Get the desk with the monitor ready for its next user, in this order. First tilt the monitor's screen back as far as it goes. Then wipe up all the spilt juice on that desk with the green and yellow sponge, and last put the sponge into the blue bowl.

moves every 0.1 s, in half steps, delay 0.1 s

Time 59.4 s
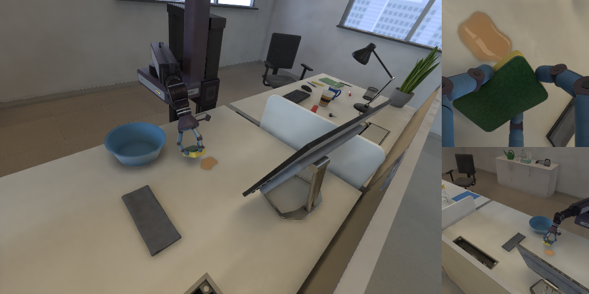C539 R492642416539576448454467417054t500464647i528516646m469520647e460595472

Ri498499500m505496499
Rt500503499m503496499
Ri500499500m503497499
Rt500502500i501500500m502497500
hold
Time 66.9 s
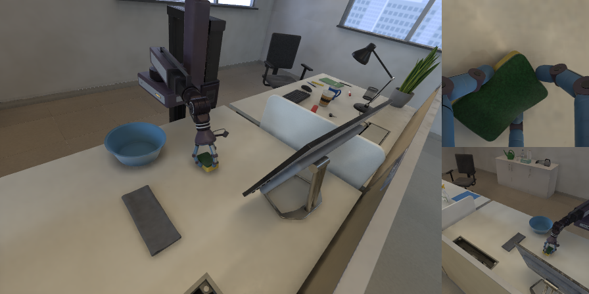C539 R507656412527589463455477414057t500464647i530517646m468520647e479601458

R442500459
R449500463
R464500475
hold
hold
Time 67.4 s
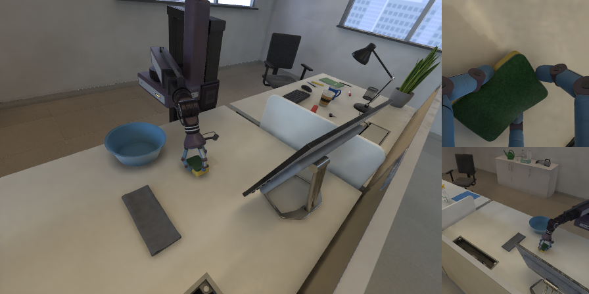C539 R498656406526589463455477414057t500464647i530517646m468520647e472601453

hold
hold
R499496498
R500486500e500486500
R500470500e500470500
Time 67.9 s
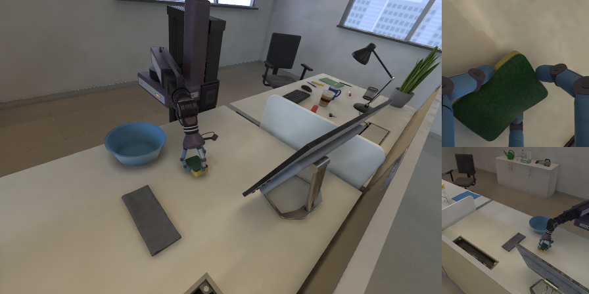C539 R497656406526589462455477414057t500464647i530517646m468520647e472601452

R500452500e499456503
R500436500e497444504
R500426500e495440507
R500424500e496438506
R500426500e497438504
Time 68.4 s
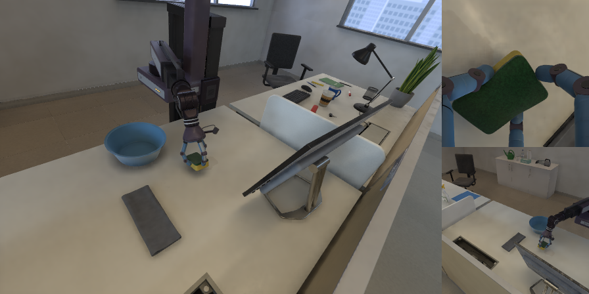C539 R497645406527588461454476414057t500464647i530517646m468521647e471591453

R500428500e499438503
R500430500e500438500
R500428500e498438501
R500430500e500438500
R500434500e501438497
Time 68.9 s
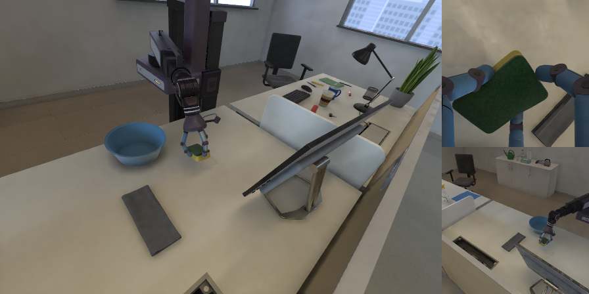C539 R497632406527588461454476414057t500464647i530517646m468521647e471578453

R500446500e504442494
R500462500e504460494
hold
R500494500
hold
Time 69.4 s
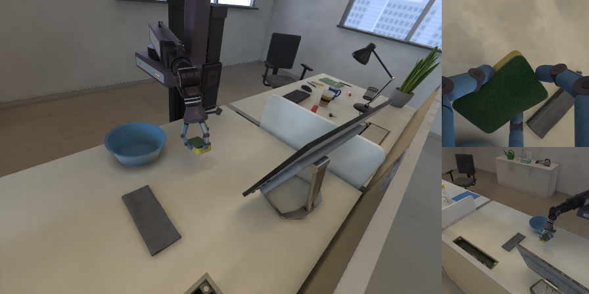C539 R497625406526589462455477414057t500464647i530517646m468521647e472571452

hold
R476500505500506500500
R450500511500512500500
R413502518500522500500
R387500524500528500500
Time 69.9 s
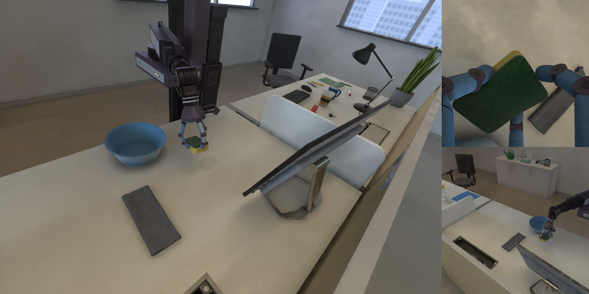C539 R491625407524589461450477416057t500464647i530517646m468521647e467571455

R369500528501534502500
R359500530501536502500
R355498530498536501500
R355498530498536501500
R355496530496536500500
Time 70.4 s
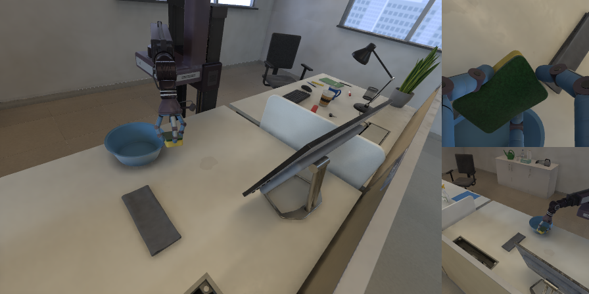C539 R464625412515589456432477430057t500464647i530517646m468521647e449571464

R355496530496538500500
R357496529496536500500
R363496529496534500500
R385496524496528500500
R409496519496522500500
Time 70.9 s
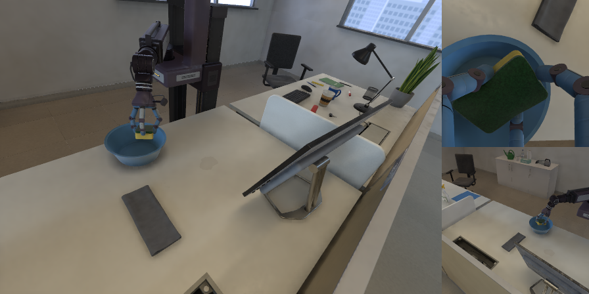C539 R437624418505587451418476448057t500464647i530517646m467521647e432571473

R443496512
R471498505498508501500
hold
R498500501
hold
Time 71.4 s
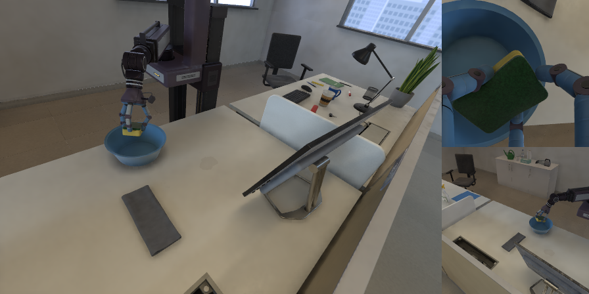C539 R430624419502587450415475454057t500464647i530517646m467521647e428571475

hold
R500504500
R500514500e500514500
R500530500e500530500
R500548500e499544498
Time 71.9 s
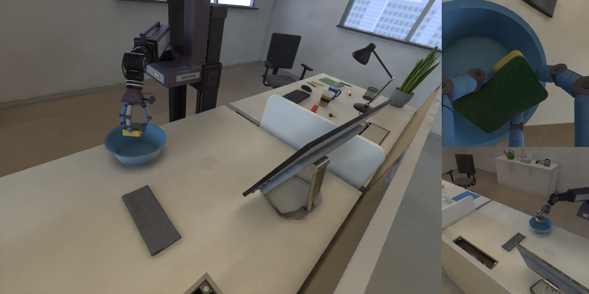C539 R430626419501587450415475454057t500464647i530517646m467521647e428572475

R500564500e499556494
R500576500e500560491
R500574500e499562494
R500572500e500562496
R500570500e499562498
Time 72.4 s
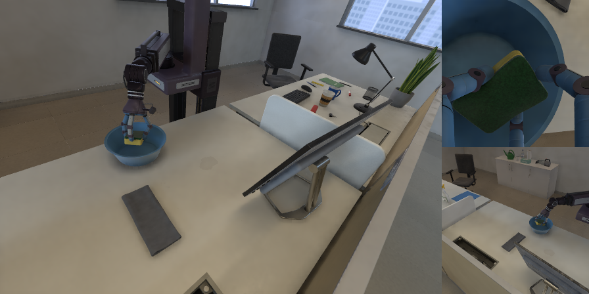C539 R430638419501587451415476454057t500464647i530517646m467521647e428584474

R500570500e499562498
R500572500e499562498
R500570500e500562500
R500562500e500562504
R500548500e499552507
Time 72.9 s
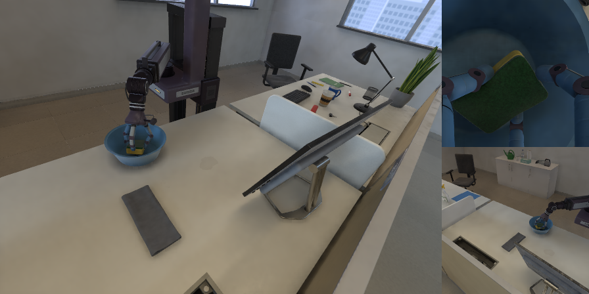C539 R430650419501587451415475454057t500464647i530517646m467521647e428597474

hold
hold
hold
hold
Rt500502500i500501500m502497500
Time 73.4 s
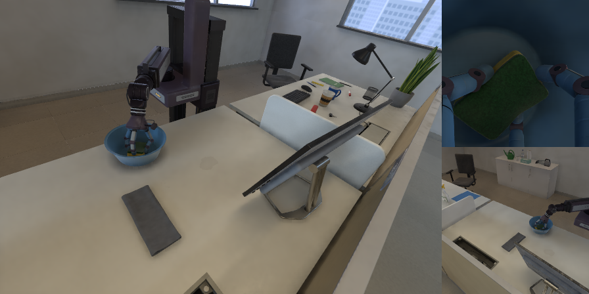C539 R430654419501587450415475454057t500464647i530517646m468521647e428601475

Rt500497500i504503500m498499500
Rt500490500i510506500m492503500
Rt500487500i513507500m489504500
Rt500489499m490504499
hold
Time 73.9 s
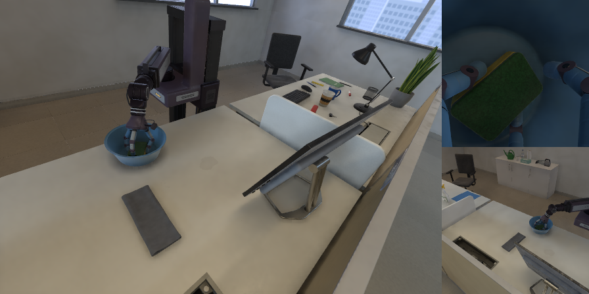C539 R430654419501587450415475454081t500451647i542524647m458525647e428601475

Rm497501500
Rt500500501
Rt500501500m501500500
Rt500501500
hold
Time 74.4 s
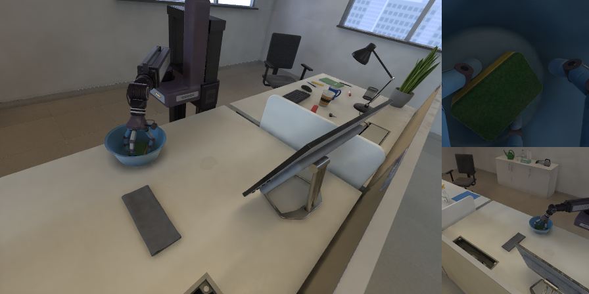C539 R430654419501587450415475454085t500449646i544525647m456526647e428601475

hold
R500498500
R500492500e500492500
R500480500e500480500
R500464500e500464500
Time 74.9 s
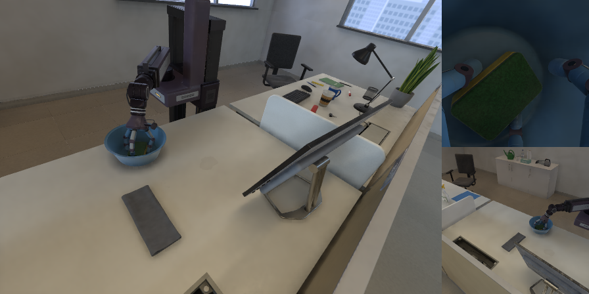C539 R430653419501587450415475454085t500449646i544525647m456526646e428600475

R500448500e499452503
R500434500e498442505
R498426501e500438509
R498424501e500438509
R500428500e500438504
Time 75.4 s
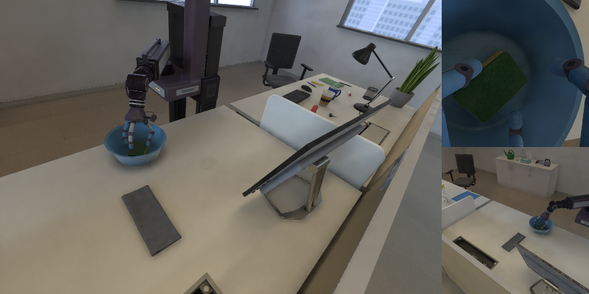C539 R430642419501586449415474454085t500449646i544525647m456526646e428589476

R500428500e499438503
R500430500e500438500
R500428500e499438503
R500430500e500438500
R500430500e500438500
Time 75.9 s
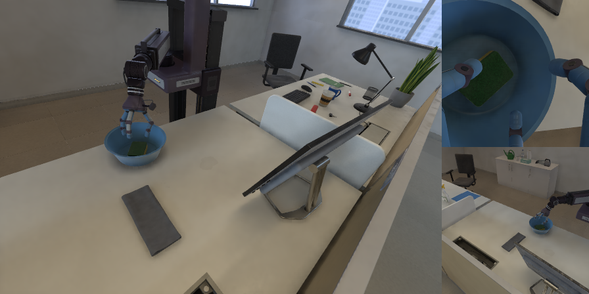C539 R430629419502586448415474454085t500449646i544525647m456526646e428576476

R500430500e501438502
R500430500e501438502
R500430500e501438502
R500434500e499438498
R500442500e499440494
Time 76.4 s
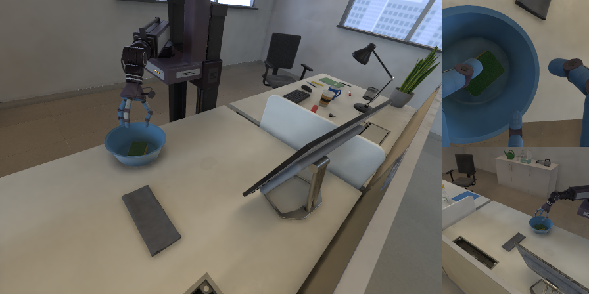C539 R430617419501586449415474454085t500449646i544525647m456526646e428564476

R500458500e499454494
hold
hold
hold
hold
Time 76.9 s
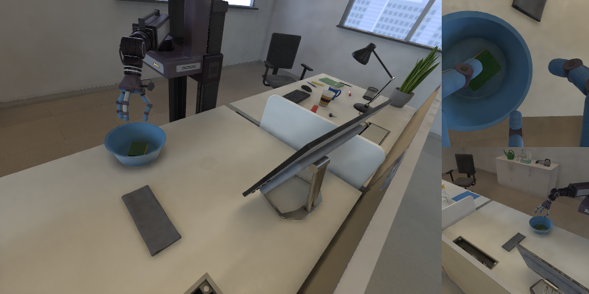C539 R430611419501587450415475454085t500449646i544525647m456526646e428558475

hold
hold
hold
hold
hold
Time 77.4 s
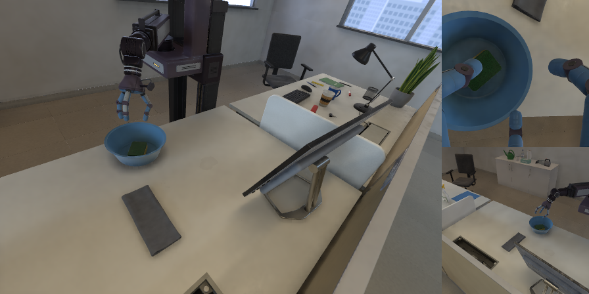C539 R430611419501587450415475454085t500449646i544525647m456526646e428558475

hold
hold
hold
hold
hold
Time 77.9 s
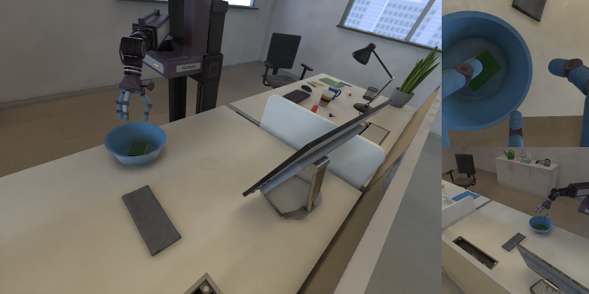C539 R430611419501587450415475454085t500449646i544525647m456526646e428558475

hold
hold
hold
hold
hold
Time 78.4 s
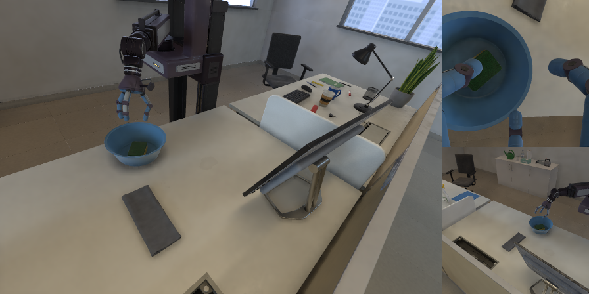C539 R430611419501587450415475454085t500449646i544525647m456526646e428558475

done
